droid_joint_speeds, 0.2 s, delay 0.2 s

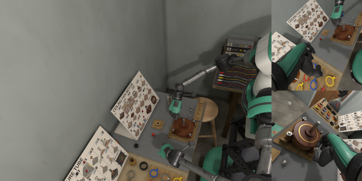R joints 53 29 -77 72 94 -52 -63, 463 -39 58, -1 0 -100, 0 100 0, 5, tips 17 32 106, 18 62 108, 6 44 74, -10 41 64, -22 39 59. L joints 73 88 -95 110 107 -36 -25, 401 320 188, -11 -14 -98, -82 58 1, 31, tips 16 -15 107, 16 -78 108, 6 -44 75, -10 -40 66, -22 -39 59. Torso joints 358. Base. Camera 238 836 1235, 37 -62 -70, -91 -39 -13

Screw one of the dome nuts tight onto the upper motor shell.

[0.01, 0.01, -0.03, 0.04, -0.07, 0.03, 0.15, 1.00, -0.005, 0.020, 0.000, 0.000, -0.020, 0.000, 0.000, 0.000, 0.000, 0.000, 0.000, 0.000, 0.000, 0.000, 0.000, 0.00, 0.00, 0.00, 0.00, 0.00, 0.00, 0.00, 0.67, 0.000, 0.000, 0.000, 0.000, 0.000, 0.000, 0.000, 0.000, 0.000, 0.000, 0.000, 0.000, 0.000, 0.000, 0.000, 0.000, 0.000, 0.000, 0.00]
